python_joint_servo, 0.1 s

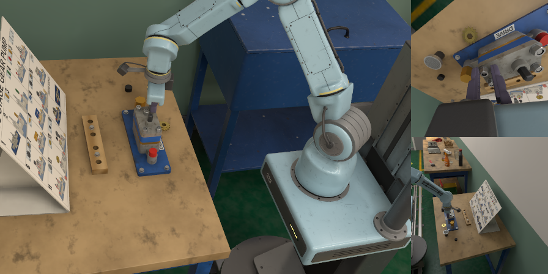R joints -124 -38 -146 106 -41 53 173, 481 -259 102, 0 2 -100, 25 97 1, 19. Torso joints 524. Camera 821 788 1071, -32 -65 -69, -94 28 17
arm.servo_j([-2.170, -0.655, -2.551, 1.845, -0.722, 0.932, 3.018])
arm.gripper.move(0.019)
torso.move(0.524)

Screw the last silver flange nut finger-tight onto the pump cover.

arm.servo_j([-2.165, -0.657, -2.544, 1.845, -0.728, 0.934, 2.996])
arm.gripper.move(0.027)
